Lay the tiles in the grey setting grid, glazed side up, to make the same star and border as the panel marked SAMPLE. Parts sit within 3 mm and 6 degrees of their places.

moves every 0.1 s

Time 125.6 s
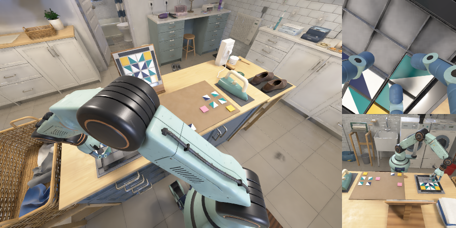C552 R421640307523597513415526454047t500459647i525510649m476510649e481538284

hold
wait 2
Ri492498498m509499498
Ri499500500m500499500
Rt500498500i502501500m498501500
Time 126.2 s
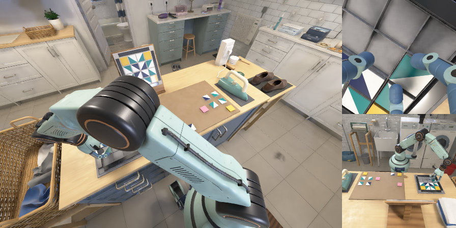C552 R421640307523597513415526454047t500459647i526510649m475509649e481538284

R500499500t500495500i504503500m496502500
Rt500490500i513509499m488509499
R500497500t500495500i512510498m488510498
R502491501500501500500t500501500i507508498m490510498
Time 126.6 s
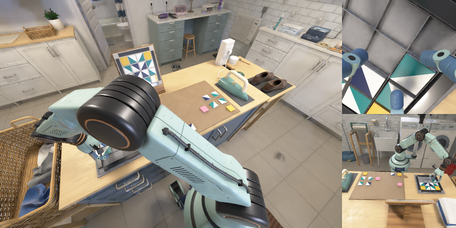C552 R421638307523597513415526454069t500451647i536518648m466517647e482538283

R508486502500504500500t500507500m494507499
R526483507500511500500t500507500i499501499m499503499
R544483511500518500500m501500500
R556489514499523499500i499500500
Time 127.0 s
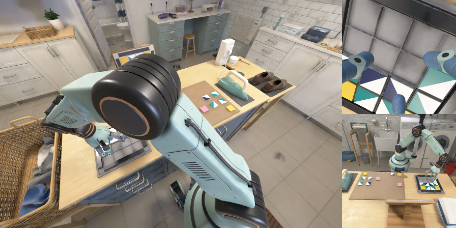C552 R435632310524597508407525472067t500459647i536520647m464521647e491530285

R560496516499525499500
R564499517500527499500
R565500517500527499500
R564500517500527499500
